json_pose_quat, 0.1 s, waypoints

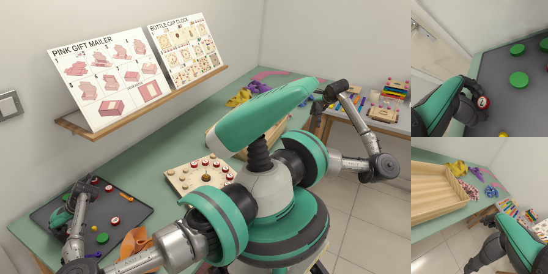R 223 -587 207, 1 2 -100, 65 -76 -1, 96, tips 15 -12 123, 21 106 124, 4 106 125, -13 107 122, -28 104 102. L 536 440 24, -1 -1 -100, -67 -74 2, 37, tips 15 -21 124, 24 -73 125, 6 -73 125, -10 -40 66, -21 -39 60. Base. Camera -239 528 824, 61 -57 -55, -68 -73 1
{"right": {"position": [0.223, -0.587, 0.207], "rotation": [0.007, -0.938, -0.347, -0.008], "gripper": 0.096, "thumb": [0.015, -0.012, 0.123], "index": [0.021, 0.106, 0.124], "middle": [0.004, 0.106, 0.125], "ring": [-0.013, 0.107, 0.122], "little": [-0.028, 0.104, 0.102]}, "left": {"position": [0.536, 0.440, 0.024], "rotation": [0.008, 0.934, -0.358, -0.002], "gripper": 0.037, "thumb": [0.015, -0.021, 0.124], "index": [0.024, -0.073, 0.125], "middle": [0.006, -0.073, 0.125], "ring": [-0.010, -0.040, 0.066], "little": [-0.021, -0.039, 0.060]}, "base": [0.000, 0.000, 0.000]}

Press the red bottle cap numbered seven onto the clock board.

{"left": {"position": [0.537, 0.440, 0.020], "rotation": [0.007, 0.932, -0.362, -0.002], "index": [0.024, -0.074, 0.125], "ring": [-0.010, -0.040, 0.065]}}
